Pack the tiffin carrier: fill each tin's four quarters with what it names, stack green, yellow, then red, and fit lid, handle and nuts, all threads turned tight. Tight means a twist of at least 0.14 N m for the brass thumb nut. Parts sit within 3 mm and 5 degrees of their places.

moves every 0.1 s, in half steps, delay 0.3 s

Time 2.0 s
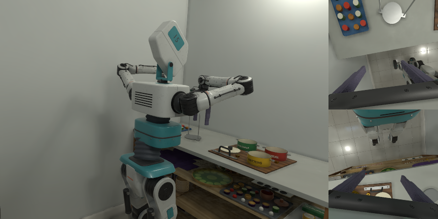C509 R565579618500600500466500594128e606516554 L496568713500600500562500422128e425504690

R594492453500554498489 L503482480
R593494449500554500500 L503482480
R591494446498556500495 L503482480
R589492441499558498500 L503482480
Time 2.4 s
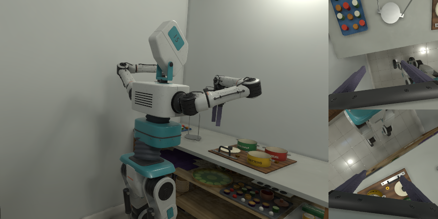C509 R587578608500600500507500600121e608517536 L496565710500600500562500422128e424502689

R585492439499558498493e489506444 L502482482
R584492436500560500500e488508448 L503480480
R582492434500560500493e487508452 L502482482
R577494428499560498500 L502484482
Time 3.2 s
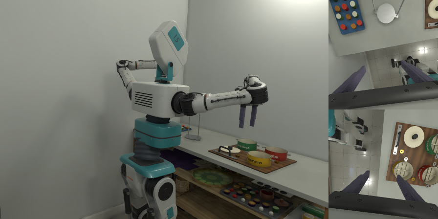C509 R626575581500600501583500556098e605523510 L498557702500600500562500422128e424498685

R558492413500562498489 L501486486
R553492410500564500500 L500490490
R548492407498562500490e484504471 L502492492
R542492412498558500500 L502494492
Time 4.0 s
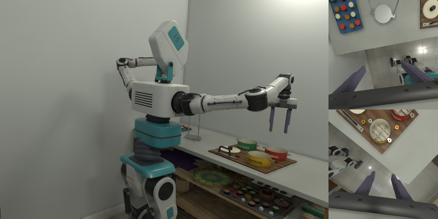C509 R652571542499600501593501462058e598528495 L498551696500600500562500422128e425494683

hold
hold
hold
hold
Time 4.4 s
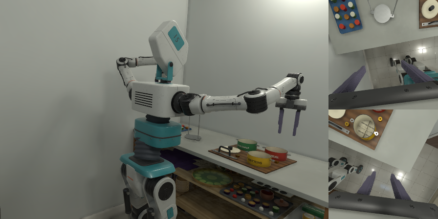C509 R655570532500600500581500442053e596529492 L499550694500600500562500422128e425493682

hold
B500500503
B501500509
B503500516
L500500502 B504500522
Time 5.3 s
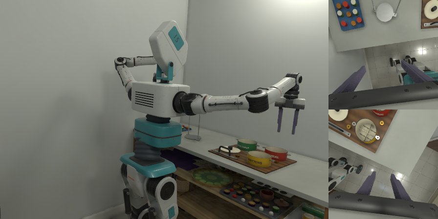C509 R658570540500600500584500446053e601529498 L494550695500600500566500425128e421493680

B507501551
L498500500 B508501556
R500498502 B509501561
B509500565
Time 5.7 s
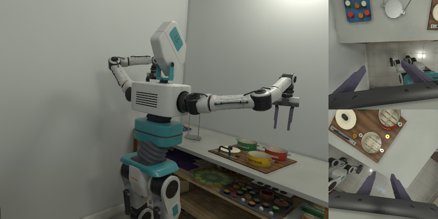C509 R663570563500600500590500457053e612529514 L481550697500600500575500433128e411494673

R500500502 B510500569
B510501572
B511501575
L498500501 B511501577
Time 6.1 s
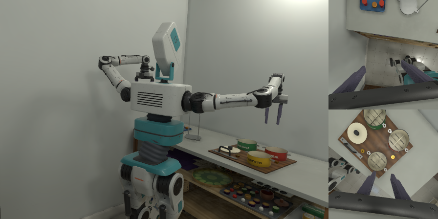C509 R665570599500600500597500474053e624529542 L461550696500600500586500448128e396494659

B511501579
B511501581
B512501582
R500500500500498500500 B512501582
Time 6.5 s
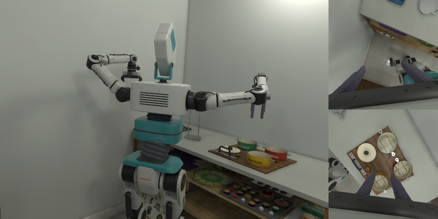C509 R658570643500600500600500497053e632529578 L438550690500600500595500470128e383494640

B512501582
R500500500 B511500582
B511500581
L500500498 B511501579
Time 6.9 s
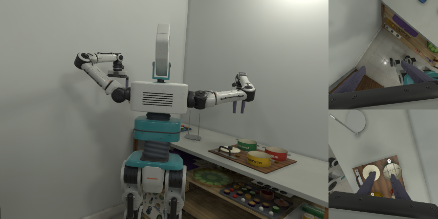C509 R639570688500600500597500523053e630529618 L414550678500600500600500495128e374494615

B511501577
B511501574
B511501571
B510501568
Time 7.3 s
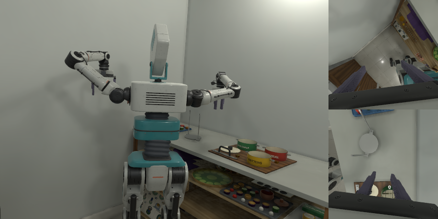C509 R614570722500600500590500544053e619529656 L397550662500600500599500517128e371494589

B509500565
B508500560
B508500555
R502500499 B507501550
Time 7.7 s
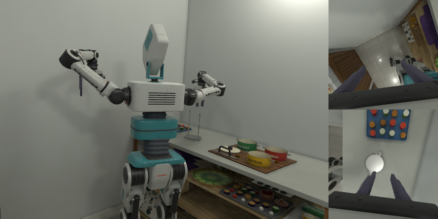C509 R577570754500600500576500566053e601529687 L381550641500600500591500541128e375494566

L500500502 B506501545
B506500539
B505500533
B504500527
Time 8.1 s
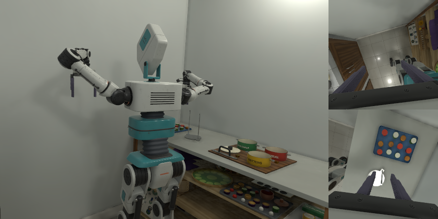C509 R547570769500600500563500578053e582529708 L374550624500600500582500557128e381494549

R502500500 B503500521
L500500500 B502500515
R504500499500502500500 L501500502 B501500508
hold
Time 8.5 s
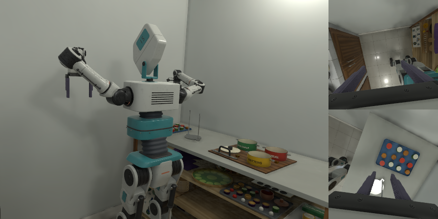C509 R528570776500600500554500584053e569529718 L371550613500600500576500565128e386494540

R500500500
hold
hold
R502516499500494500500
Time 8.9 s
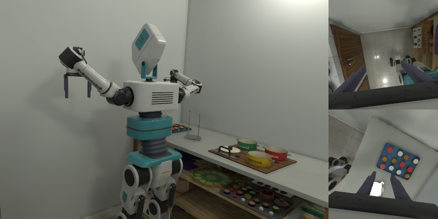C509 R523570777500600500552500585053e566529721 L371550610500600500574500567128e387493538

R505538497500488500500
R507564496500480500500
R507586496500476500500
R508598494500474500500
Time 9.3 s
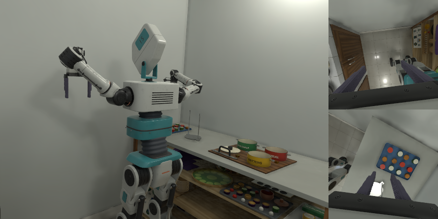C509 R523572777500600500551500586053e567530721 L371550610500600500574500567128e387493538

R508600494500472502500
R508600494500472502500
R508602494500472502500
R507596496500474502500
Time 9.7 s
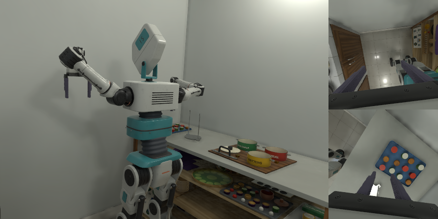C509 R525589776501600500535500594053e571535718 L371550610500600500574500567128e387493538

R507586496500478500500
R505564497502484500500
R503542497502490500500
R502520499
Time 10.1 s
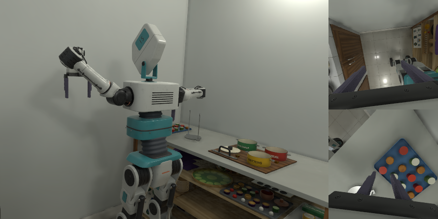C509 R526612775500600499515501599053e574539717 L371550610500600500574500567128e387493538

R500506500
hold
hold
R500512500
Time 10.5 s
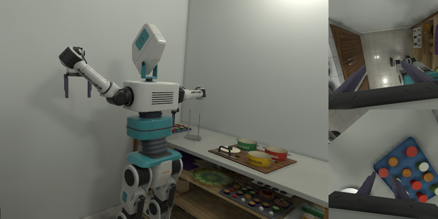C509 R527622774500600500506500600053e574541716 L371550610500600500574500567128e387493538

R500524502
R500532502
R500536500
R500532500
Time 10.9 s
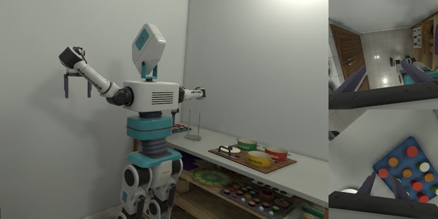C509 R527624774500600500506500600053e574541717 L371550610500600500574500567128e387493538

R500522500
R500512500
hold
R500500500
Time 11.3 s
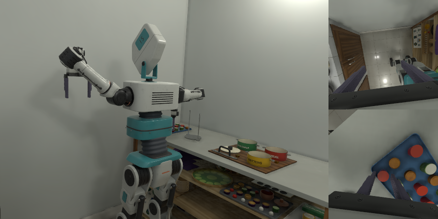C509 R527631774500600500506500600053e572542718 L371550610500600500574500567128e387493538

R500498500500500500484
hold
R500500500
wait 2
R500500500500500500497
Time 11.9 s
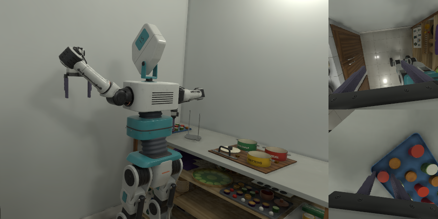C509 R527632774500600500506500600053e572542718 L371550610500600500574500567128e387493538

R500498500
R500490500
R500478500
R500464500
R500450500
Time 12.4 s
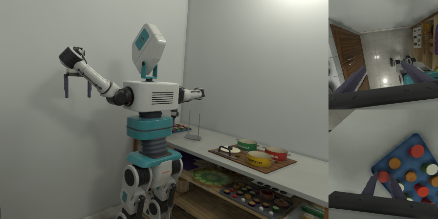C509 R527632774500600500506500600038e572542718 L371550610500600500574500567128e387493538

R506428501498498500500
R514412501
R533414500500494500500
R555426501500490500500
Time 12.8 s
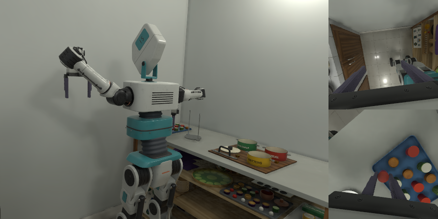C509 R527624774500600500506500600038e574541717 L371550610500600500574500567128e387493538

R576450502500488500500
R590474502500484500500
R597494501498482500500
R598508503499484498500e523520473 Le500500500
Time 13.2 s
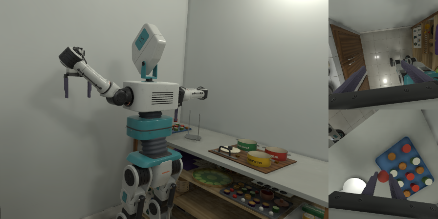C509 R535606774500600500502500600038e578540713 L371550610500600500574500567128e387493538

R598514503500484498500e524522471
R598516503500482500500
R598518502500482498500
R596516503500484498500
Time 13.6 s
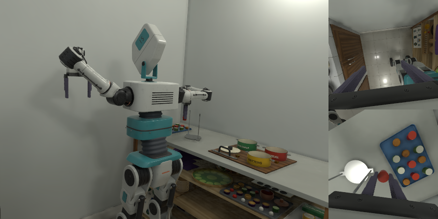C509 R556603775500600499489501599038e585543706 L371550610500600500574500567128e387493538

R598516502500484498500
R597516501500482498500
R590514502500484498500
R582512504500486498500
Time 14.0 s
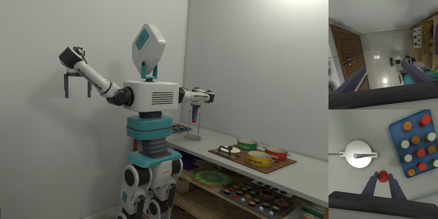C509 R577607775499600499476501597038e588546701 L371550610500600500574500567128e387493538

R561510503500488498500
R539508501500492498500
R518504500
R506500501
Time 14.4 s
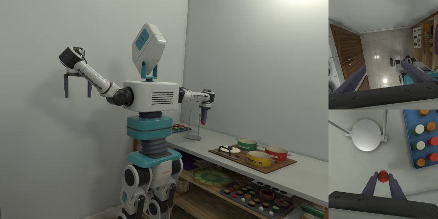C509 R597610776500600499465501594038e588545701 L371550610500600500574500567128e387493538

hold
hold
B499500499
B494500493
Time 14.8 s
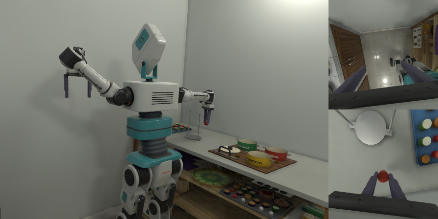C509 R603611776500600499462501592038e588545702 L371550610500600500574500567128e387493538

B483500481
R503500497 L502498499 B470501467
B459502455
R505498495 L505498497 B450502445
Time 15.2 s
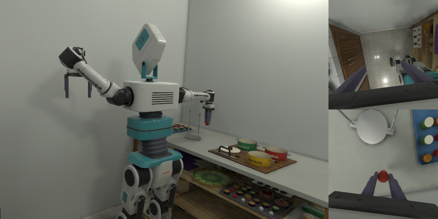C509 R606611773501600499463501593038e589545701 L372550611500600500575500566128e387493538

L502500500 B443503438
B439504433
R500500498 B438504430
B438504431
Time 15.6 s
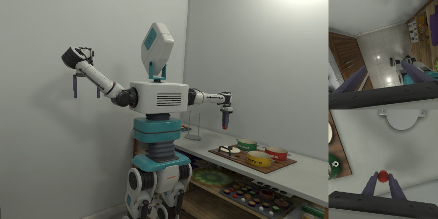C509 R642611738501600499477501597038e611545673 L386550613500600500584500554128e390493539

B441504435
B447503441
B455502449
B464502459
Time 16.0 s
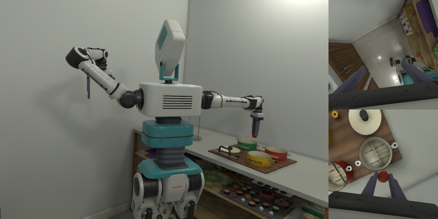C509 R684612680500600499499501600038e639545623 L407550612500600500594500535128e394493539

L497502503 B475501472
R497498503 L496502501 B487500485
R496500507
hold
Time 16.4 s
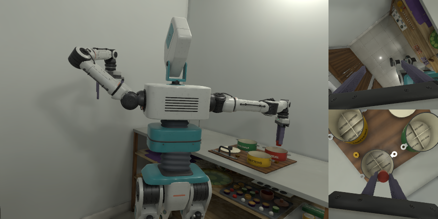C509 R704611635500600500513500599038e653545582 L420549609500600500598500521128e398493539

hold
hold
hold
hold
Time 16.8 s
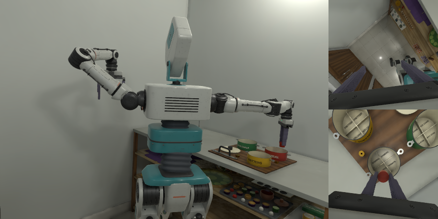C509 R705611632500600499515501599038e654545576 L421550609500600500598500519128e398493538

hold
hold
R503514497
R503530495
R503544497
